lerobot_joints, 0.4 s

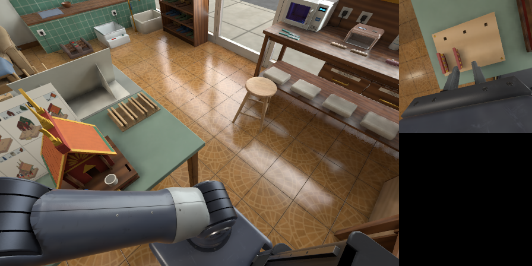R joints -64 52 57 -22 63 74, 395 518 120, 37 -1 -93, -2 -100 0, 32. Torso joints 466. Base. Camera -6 103 684, 43 -43 -79, -70 -71 0
{"j1.pos": -64.1, "j2.pos": 52.1, "j3.pos": 57.2, "j4.pos": -22.3, "j5.pos": 63.2, "j6.pos": 74.2, "grip.pos": 29, "t1.pos": 465.7, "forward.pos": 0.0, "left.pos": 0.0, "turn_left.pos": 0.0}

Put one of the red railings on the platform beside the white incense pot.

{"j1.pos": -64.0, "j2.pos": 57.7, "j3.pos": 49.9, "j4.pos": -22.1, "j5.pos": 64.4, "j6.pos": 73.4, "grip.pos": 29, "t1.pos": 465.7, "forward.pos": 0.0, "left.pos": -0.2, "turn_left.pos": 0.0}
